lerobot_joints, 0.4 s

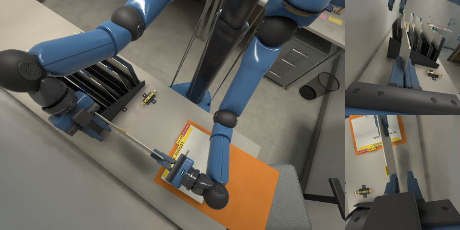R joints -15 80 34 32 -110 -74, 703 64 307, -11 48 -87, 98 19 -1, 22. L joints 23 37 78 86 -105 117, 627 212 222, 18 -97 -17, -98 -19 6, 6. Torso joints 607. Base. Camera 681 260 760, -34 -19 -92, -69 71 11
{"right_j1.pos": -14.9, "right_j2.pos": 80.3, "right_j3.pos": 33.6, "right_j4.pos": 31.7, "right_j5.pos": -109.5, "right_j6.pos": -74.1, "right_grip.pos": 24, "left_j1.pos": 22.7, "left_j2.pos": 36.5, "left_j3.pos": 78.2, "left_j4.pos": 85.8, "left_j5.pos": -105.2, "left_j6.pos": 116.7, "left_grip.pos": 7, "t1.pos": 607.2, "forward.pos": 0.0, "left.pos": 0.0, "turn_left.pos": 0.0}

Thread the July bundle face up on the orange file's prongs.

{"right_j1.pos": -15.1, "right_j2.pos": 78.4, "right_j3.pos": 34.4, "right_j4.pos": 31.7, "right_j5.pos": -109.3, "right_j6.pos": -74.3, "right_grip.pos": 24, "left_j1.pos": 20.9, "left_j2.pos": 42.9, "left_j3.pos": 67.2, "left_j4.pos": 83.4, "left_j5.pos": -102.4, "left_j6.pos": 110.0, "left_grip.pos": 0, "t1.pos": 607.3, "forward.pos": 0.0, "left.pos": -0.1, "turn_left.pos": 0.0}
